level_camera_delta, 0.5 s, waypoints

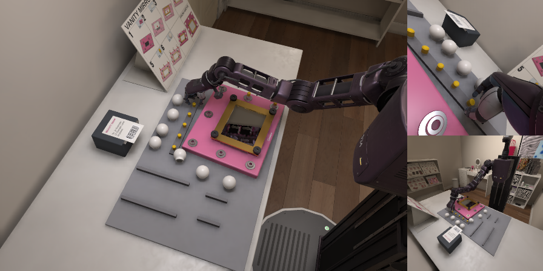R 2 905 777, 1 100 0, -99 1 15, 14, tips 12 20 104, 12 58 105, 6 36 62, -8 34 55, -18 33 50. Base. Camera 943, 3 82 57, 100 -4 0

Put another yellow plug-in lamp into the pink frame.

R501505500500500500494t500504500i500496500m500500499r500501500l500500500 B500500500
